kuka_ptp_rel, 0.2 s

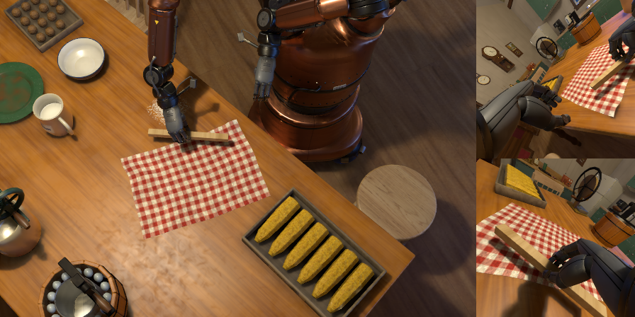R joints 72 32 22 108 -126 -25 78, 388 -449 859, 6 32 -95, 100 -4 5, 15, tips 13 25 104, 17 53 105, 4 52 105, -10 51 102. L joints -40 57 35 118 71 -75 -37, 309 -232 958, 26 -16 -95, -96 7 -27, 26, tips 13 -20 105, 18 -59 105, 3 -59 105, -10 -59 102. Torso joints 98. Camera 1134 -296 2418, -39 0 -92, 3 100 -1

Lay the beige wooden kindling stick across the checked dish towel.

R: PTP_REL {A1 -9.03, A2 4.20, A3 -3.85, A4 -9.44, A5 -11.42, A6 -4.76, A7 10.20}
R: GRIP(0.3)
L: PTP_REL {A1 -0.01, A2 0.03, A3 -0.01, A4 0.02, A5 -0.03, A6 -0.02, A7 0.05}
L: GRIP(26.5)
